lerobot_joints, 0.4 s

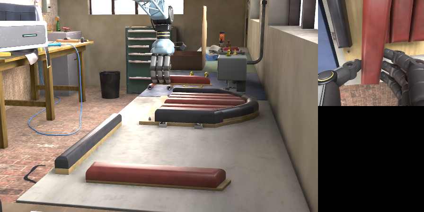R joints -54 84 59 49 114 -75 2, 312 859 111, 4 -5 -100, 10 -99 6, 39, tips 0 -31 174, 30 32 177, 0 31 177, -30 31 177. Torso joints 723. Camera 1007 -845 394, -38 90 -22, 92 39 0
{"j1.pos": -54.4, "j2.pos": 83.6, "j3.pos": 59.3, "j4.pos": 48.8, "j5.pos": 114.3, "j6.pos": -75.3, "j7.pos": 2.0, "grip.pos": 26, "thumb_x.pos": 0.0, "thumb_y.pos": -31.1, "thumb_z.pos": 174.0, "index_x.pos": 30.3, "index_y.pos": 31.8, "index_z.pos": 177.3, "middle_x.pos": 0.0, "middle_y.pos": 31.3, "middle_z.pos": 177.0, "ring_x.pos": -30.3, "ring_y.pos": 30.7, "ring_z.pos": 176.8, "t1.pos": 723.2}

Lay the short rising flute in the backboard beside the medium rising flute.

{"j1.pos": -58.0, "j2.pos": 85.5, "j3.pos": 59.8, "j4.pos": 43.6, "j5.pos": 113.4, "j6.pos": -75.8, "j7.pos": -5.4, "grip.pos": 16, "thumb_x.pos": 0.0, "thumb_y.pos": -5.8, "thumb_z.pos": 165.0, "index_x.pos": 30.3, "index_y.pos": 16.0, "index_z.pos": 173.3, "middle_x.pos": 0.0, "middle_y.pos": 16.5, "middle_z.pos": 173.1, "ring_x.pos": -30.3, "ring_y.pos": 15.9, "ring_z.pos": 172.9, "t1.pos": 723.3}
